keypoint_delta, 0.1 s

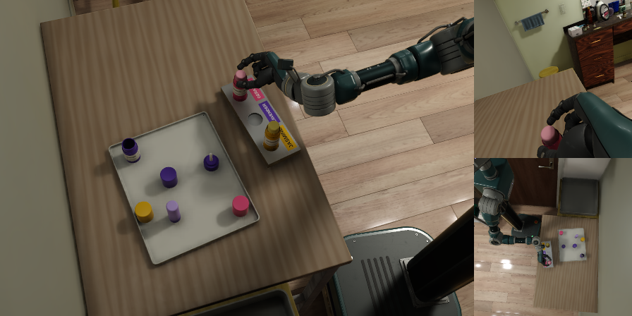R 35 974 728, -82 57 8, 11 0 99, 20, tips 18 23 124, 22 72 126, 6 44 66, -10 41 58, -22 41 52. Camera 1896, 2 89 46, 100 -2 0

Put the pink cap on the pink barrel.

R501499499499499495500499506t498496500i496504500m500500506r500499507l501499503
